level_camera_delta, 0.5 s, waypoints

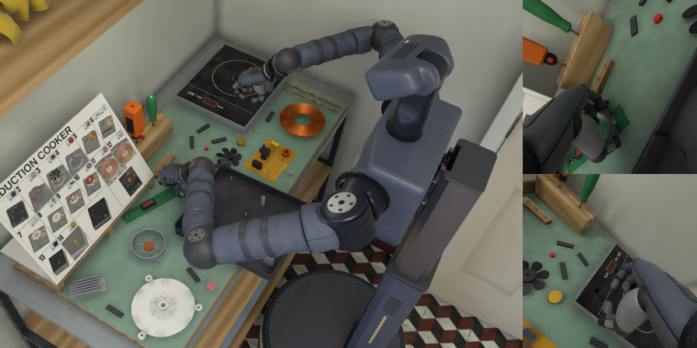R 65 1292 1294, 0 100 0, -93 0 37, 11, tips 17 28 107, 17 66 108, 6 44 74, -10 40 66, -21 39 60. L -148 1416 1018, -20 97 -15, 58 0 -82, 4, tips 19 -32 107, 19 -56 108, 6 -45 62, -10 -43 56, -22 -42 51. Base. Camera 2253, 7 79 61, 100 -8 0

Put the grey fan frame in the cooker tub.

R501500500500500500499t500500500i500501500m500500501r500500500l500500500 L530500530500460501496t499493494i502512492m500500500r500500500l501501501 B500500500
